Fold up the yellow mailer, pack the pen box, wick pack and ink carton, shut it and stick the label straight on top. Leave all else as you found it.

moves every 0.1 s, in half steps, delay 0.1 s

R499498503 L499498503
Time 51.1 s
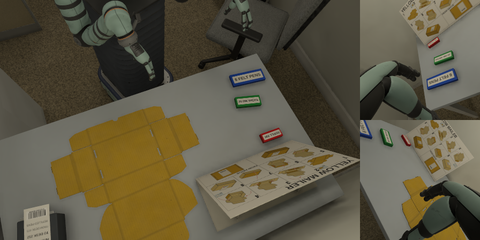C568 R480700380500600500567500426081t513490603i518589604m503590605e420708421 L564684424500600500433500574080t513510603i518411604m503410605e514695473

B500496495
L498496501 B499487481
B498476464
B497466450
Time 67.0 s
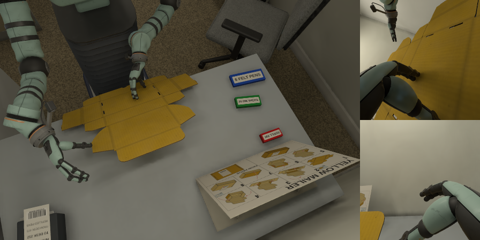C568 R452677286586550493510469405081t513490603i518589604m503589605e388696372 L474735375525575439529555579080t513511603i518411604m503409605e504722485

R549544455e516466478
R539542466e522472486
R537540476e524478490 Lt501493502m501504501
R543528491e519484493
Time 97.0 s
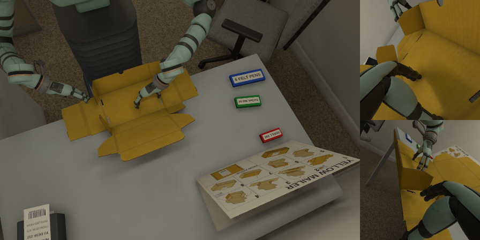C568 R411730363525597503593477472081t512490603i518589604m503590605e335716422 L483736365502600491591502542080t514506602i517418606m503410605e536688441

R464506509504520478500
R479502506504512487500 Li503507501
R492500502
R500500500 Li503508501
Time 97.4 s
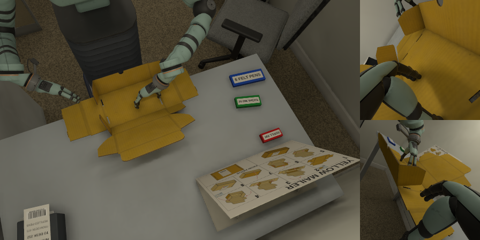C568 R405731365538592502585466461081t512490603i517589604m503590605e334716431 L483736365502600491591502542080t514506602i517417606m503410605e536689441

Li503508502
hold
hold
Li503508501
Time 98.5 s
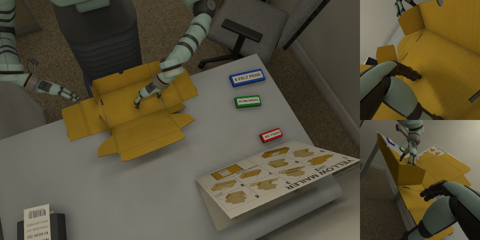C568 R406731365538593503586466461081t512490603i517589604m503590605e334716431 L483736365502600491591502542080t514506602i517417606m503410605e536688441

hold
hold
Li503508502
Li503509502
hold
hold
hold
Li503509502
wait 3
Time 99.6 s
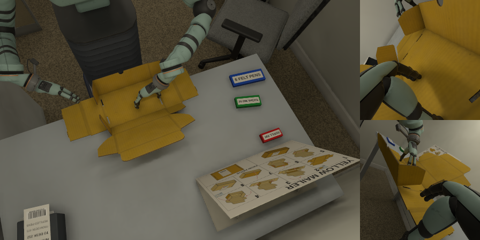C568 R406731365538593503586466461081t512490603i517589604m503590605e334716431 L483736365502600491591502542080t514506602i517418606m503410605e536689441

Li503508501
hold
Li503507501
hold
Li503508501
hold
Li503509502
Li503510502
Li503511502
Li503509501
hold
Li503510502
Li503509502
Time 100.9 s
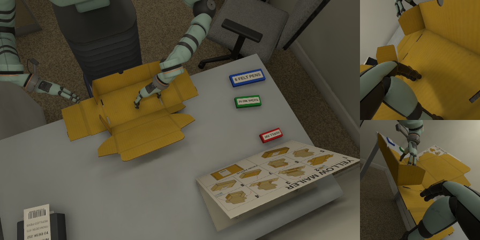C568 R406731365538593503586466461081t512490603i517589604m503590605e334716431 L483736365502600491591502542080t514506602i518418606m503410605e536689441

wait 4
R504468494497494508500e491494464 L502488513
R508440485498488517500e475480421 L503466519504496495500t500499500
R509430482499486521500e468464399 L505462518504484498500t499502501i500499500
R509430486498484519500e473456395 L504476521505472502500t499504501i498489498
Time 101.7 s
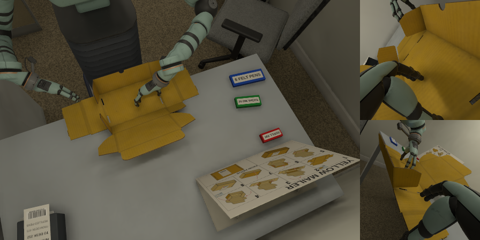C568 R407723362530595503590473466081t512490603i517589604m503590605e330712417 L484732367504600493589500545075t514506602i520425607m503410605e539686443

R521440489496484518500e488458398 L504484521505464504500i498487497
R537454488497484515500e509464403 L506486520505464504500i498491497
R553466489496482513500e530472410 L506488520505464504500t499501500
R563476490495482512500e546480418 L507490519505464506500
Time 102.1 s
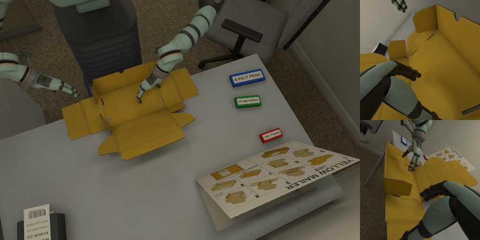C568 R412712359516599504597485479081t512490603i517589604m503590605e331704396 L485729371502600497574500567080t513510603i518413605m503410605e542685448

R568480492497482511500e556484424 L518490518504464507500i500499500
R568482492497482511500 L529490517503466510500
R568482492494484510500 L535490516501466511500
R569484494496484509500 L540490516501466511500
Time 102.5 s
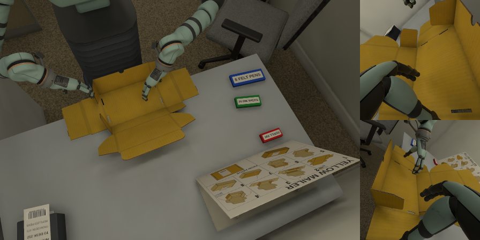C568 R427708357506600502600494493081t512490603i517589604m503590605e344699380 L489727375496600500553503584080t513511603i518411604m503410605e545685456

R567494504496488506500 L542490517501466511500
R566504511499494503500e565508482 L540492516499464512500
R565510514500496500500e566514493 L540492516499464512500
R565510514498496501500e563510492 L540492516501466511500
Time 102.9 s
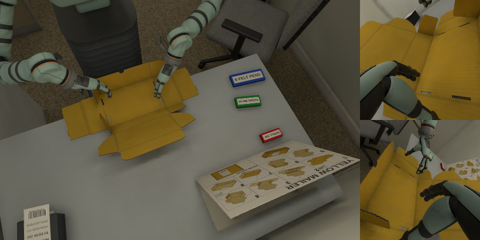C568 R442708357502600501600498500081t512490603i517589604m503590605e359699374 L498726378487599497528506596080t513511603i518411604m503410605e548684466

R565510514498494501500e563506492 L540492516501466511500
R565512514500494500500e562506498 L540492513499466512500
R558520513500496500500e555510506 L542494503499466512500
R548530514 L541498492499464512500
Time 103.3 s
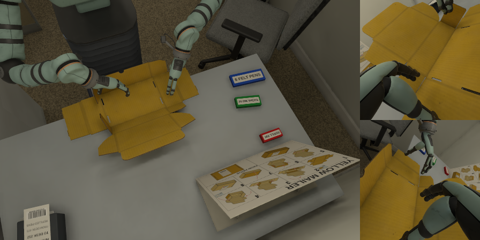C568 R457711360500600501600500505081t512490603i517589604m503590605e372700373 L507724381480598493502507600080t513511603i518411604m503410605e549684474

R531544511 L538502483499464512500
R518558509500500500500 L537502476498466510500
R513564507 L538502474497466511500
R513562507 L538504474497466513500
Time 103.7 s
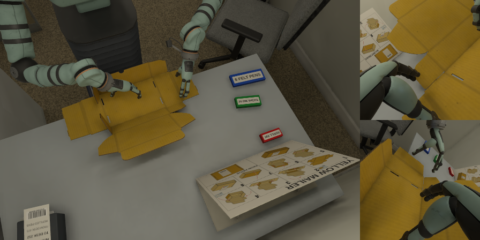C568 R463723362499600501600501505081t512490603i517589604m503590605e376705379 L516725376473595486474507596080t513511603i518411604m503410605e547687475

R508546507 L535506473497466513500
R502530504e506516520 L528508467499466512500
R498524501498500501500 L504520451501468515500
R498520501 L477530438505472518500
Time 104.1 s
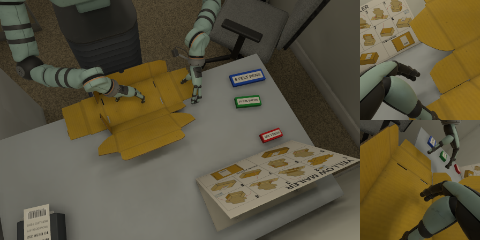C568 R465733363499600501600501505081t512490603i517589604m503590605e377709383 L524727369468592478450504586080t513511603i518411604m503410605e543693469

R498518501 L456526441506480515500
R498518501 L447518453503488510500
R496518502501500502500 L440510466500494504500
R496524502 L442504476
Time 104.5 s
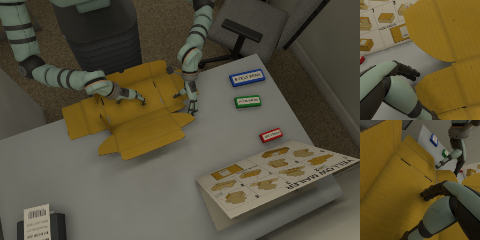C568 R466736363500600500600500505081t512490603i517589604m503590604e376710384 L514733357462589476439495579080t513511603i518411604m503410605e534700457

R498524501m501499502 L466500486
Rm501499503 L488500495
Rt501500500i501500500
Rm501499504
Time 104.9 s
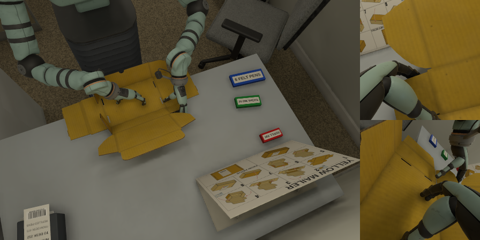C568 R465737363502600500600498505081t512489603i517589604m503590603e376710385 L508733354462589475438495579080t513511603i518411604m503410605e532702454

hold
Rm502499504
L504498498
Rt501501500 L504498495
